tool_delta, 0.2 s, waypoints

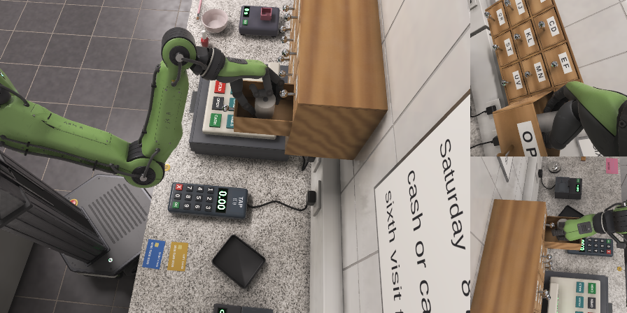R 53 680 448, 40 80 -45, 89 -23 39, 37, tips 15 20 124, 23 70 125, 6 75 125, -10 40 60. Camera 2011, -1 91 42, 100 1 0

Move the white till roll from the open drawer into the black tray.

R481496462495503509485t500515498i499493498m500493498r500501497
